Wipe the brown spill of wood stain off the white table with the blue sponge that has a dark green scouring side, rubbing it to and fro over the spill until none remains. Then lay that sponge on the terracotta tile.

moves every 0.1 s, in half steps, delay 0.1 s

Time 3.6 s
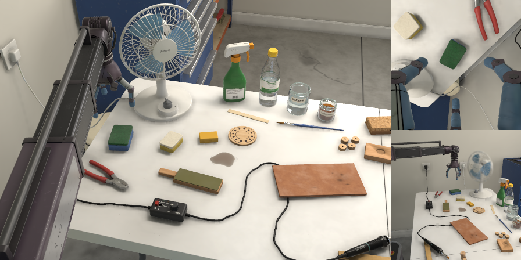C540 R432708528500600500400500508116t500434646i557533647m443533646e432645503

R500564500e500552500
R500566500e500552500
R500564500e500552500
R500564500e500552500
R500562500e500552500
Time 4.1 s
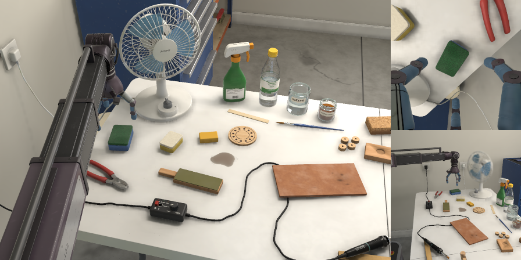C540 R432721528500600500400500508116t500434646i557533647m443533646e432658503

R500554500e500552500
R500542500e502542501
R500524500e502524501
hold
hold
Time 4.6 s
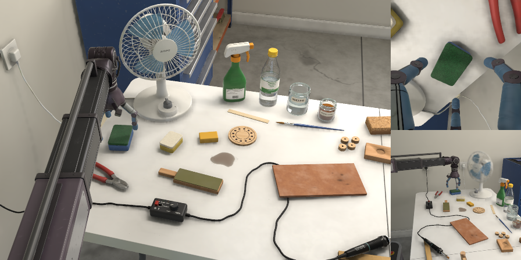C540 R432730528500600500400500508116t500434646i557533647m443533646e432668503

hold
hold
R500504500
R500516500e500516500
R500532500e500532500
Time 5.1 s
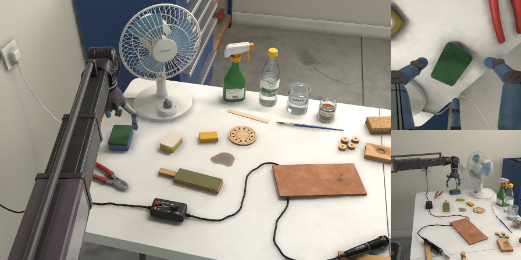C540 R432730528500600500400500508116t500434646i557533647m443533646e432669503

R500546500e502544501
R500550500e502550501
R500540500e502540501
R500522500e502522501
hold
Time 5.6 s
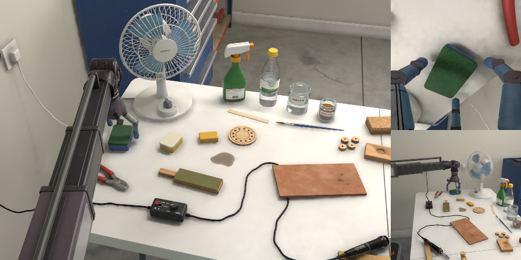C540 R432740528500600500400500508116t500434646i557533647m443533646e432678503

hold
hold
R503500499t500508500i496498500m505497500
R504500500t500513500i491495500m510494500
R504500500t500512500i490494500m511494500
